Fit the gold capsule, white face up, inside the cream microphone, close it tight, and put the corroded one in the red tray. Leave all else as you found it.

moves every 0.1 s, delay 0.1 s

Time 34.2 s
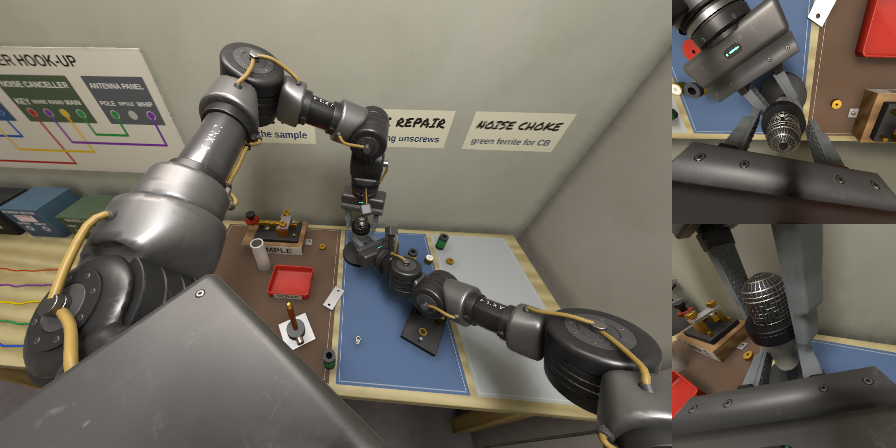C544 R516633376456526586589500545033e585586274 L518623372500600500408500538064e462528365 E539544

L500500500500558500500e500500500
L500500499500554500500
L500500500500535500500e498503501
L500499500500514500500
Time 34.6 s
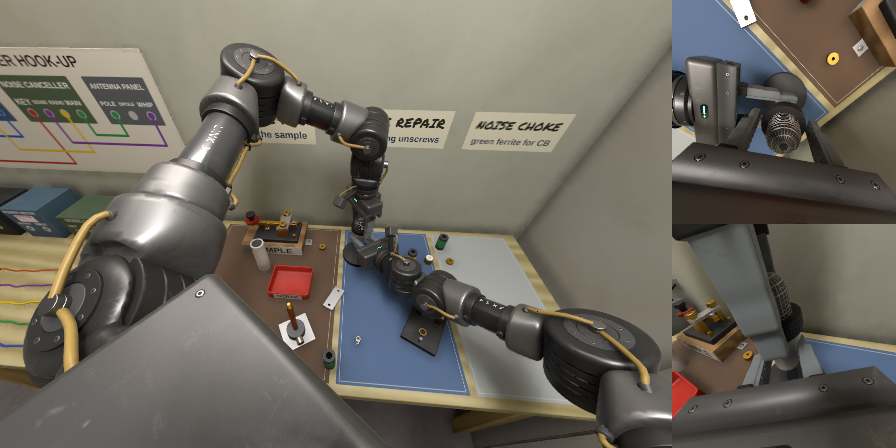C544 R516633376456526586589500545033e585586274 L518623372500600500464500593064e462527365 E539544

hold
L500500500500500500460
L500500500500499500460
L500500500500500500460
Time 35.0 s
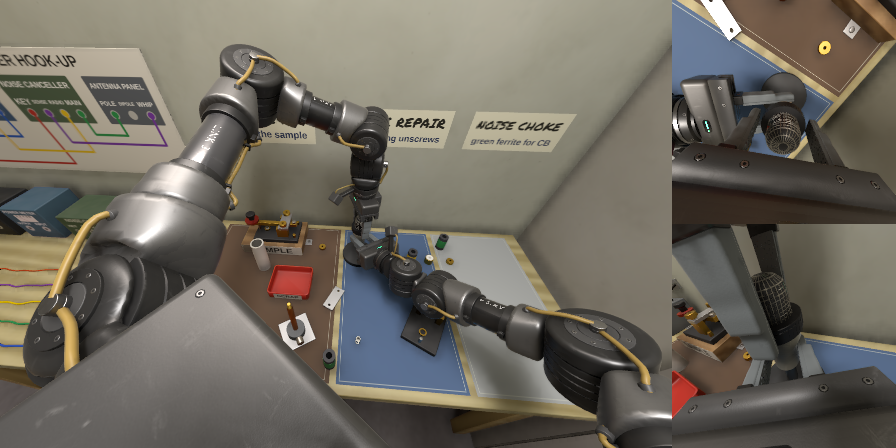C544 R516633376456526586589500545033e585586274 L518623372500600500476500597064e462528365 E539544

L500500499500500500460
L500499500500500500490
L500499500500500500490
L500499500500496500490
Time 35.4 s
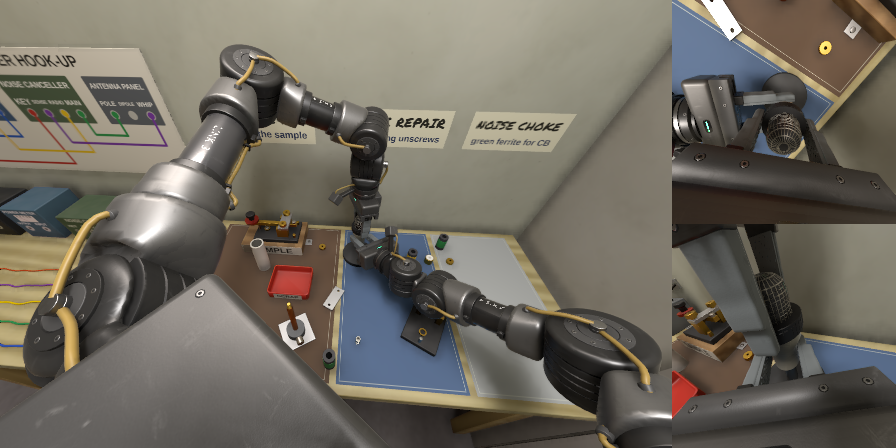C544 R516633376456526586589500545033e585586274 L518623372500600500476500597054e462528365 E539544

L500499500500477500500
L500499500500456500500
L500498500500445500500
L500498500500442500500e498507502
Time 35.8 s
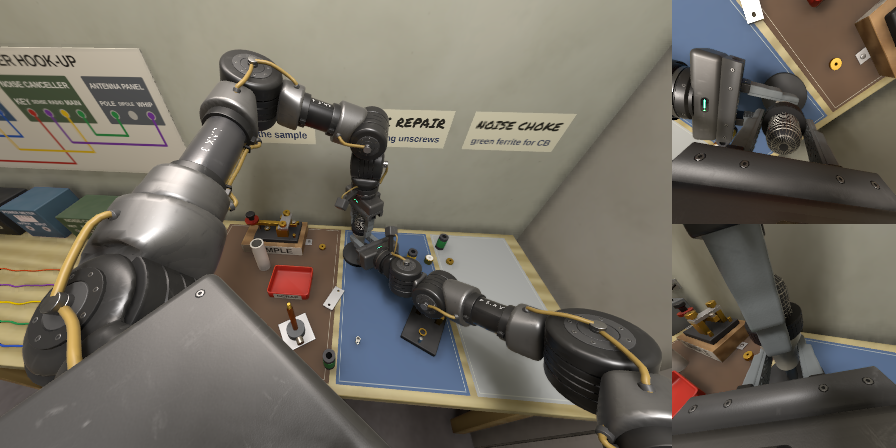C544 R516633376456526586589500545033e585586274 L518623372500600500448500585054e462530366 E539544

L500498501500442500500
L500497501500442500500
L500497501500443500500e500500500
L500497501500442500500e502493498
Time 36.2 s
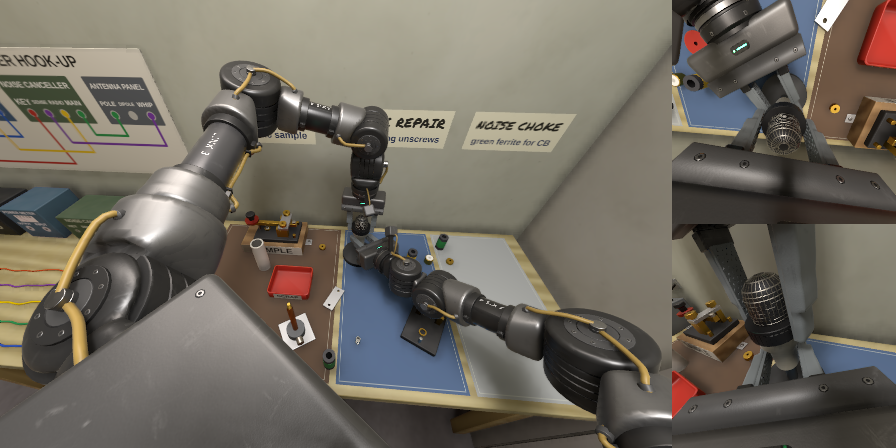C544 R516633376456526586589500545033e585586274 L518623372500600500400500510054e460533367 E539544

L500497500500443500500
L500496500500447500500e500500500
L499499500500465500500e501500500
L500500500
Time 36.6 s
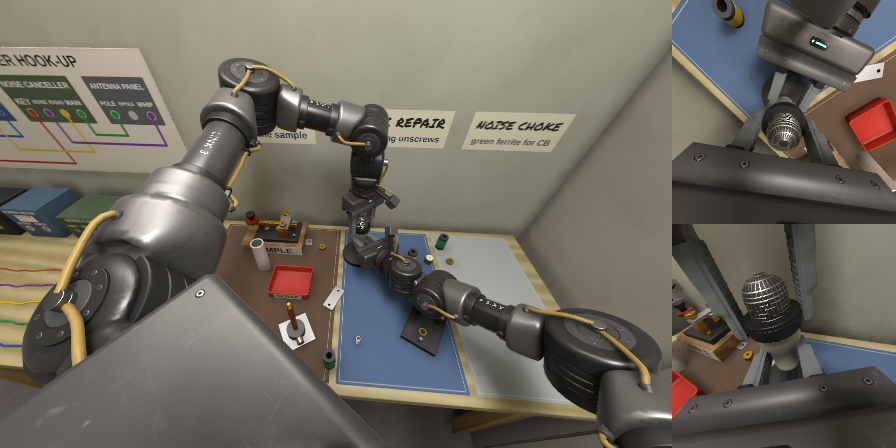C544 R516633376456526586589500545033e585586274 L518622372501600500422500438054e460532366 E539544

hold
hold
L500501500
L500503500500500500510
L500503500500500501508
